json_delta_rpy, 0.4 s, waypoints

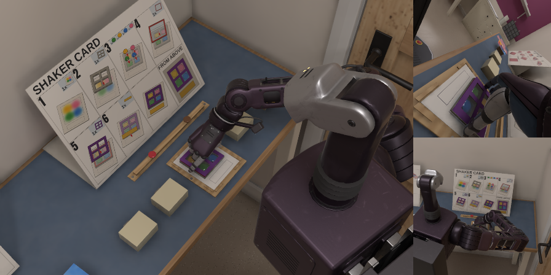R 441 -60 18, 24 7 -97, -26 97 1, 54, tips 12 -7 104, 13 81 105, 5 37 55, -9 35 49, -18 34 45. Base. Camera -141 367 1150, 45 -34 -82, -60 -80 0

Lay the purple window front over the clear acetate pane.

{"arm": {"position": {"x": 0.2, "y": -0.1, "z": -0.7}, "rotation": {"roll": -0.1, "pitch": 0.0, "yaw": 0.0}, "grip": 0.69, "thumb": {"thumb_x": -0.3, "thumb_y": -2.2, "thumb_z": -0.6}, "index": {"index_x": -0.1, "index_y": 2.2, "index_z": -0.1}, "middle": {"middle_x": 0.0, "middle_y": 0.1, "middle_z": 0.0}, "ring": {"ring_x": -0.3, "ring_y": -0.6, "ring_z": 0.5}, "little": {"little_x": 0.3, "little_y": 0.0, "little_z": 0.0}}}
